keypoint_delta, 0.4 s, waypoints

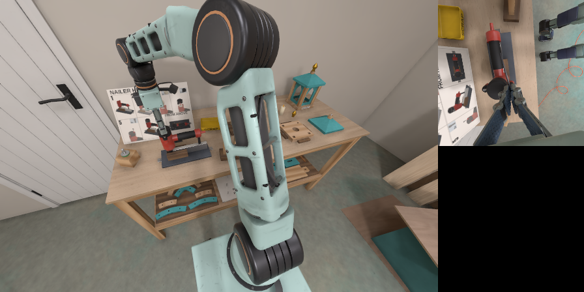R -234 391 469, 0 100 0, 43 0 -90, 3. Base. Camera 616, 0 72 69, 100 0 0

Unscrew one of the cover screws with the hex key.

R498501502492500483508500517 B500500500
